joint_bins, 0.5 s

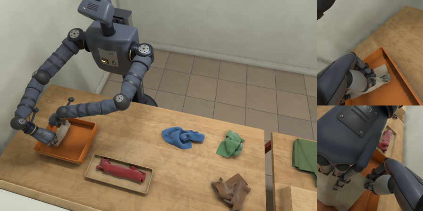R joints 74 22 -65 46 98 -84 -75, 649 -153 110, 1 -7 -100, -8 99 -7, 0, tips 16 39 125, 22 53 126, 3 51 126, -13 47 122, -28 49 109. L joints 82 1 -91 67 98 -51 -25, 538 -167 114, 1 0 -100, -8 100 0, 0, tips 13 -36 125, 21 -49 125, 4 -48 126, -12 -47 122, -28 -90 109. Torso joints 678. Base. Camera 881 598 1219, -50 -18 -85, -32 95 -1

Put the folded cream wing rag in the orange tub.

121 109 118 126 112 144 141 0 128 128 128 128 128 128 128 128 128 128 128 128 128 128 128 118 154 119 151 125 141 122 0 128 128 128 128 128 128 128 128 128 128 128 128 128 128 128 128 128 128 128
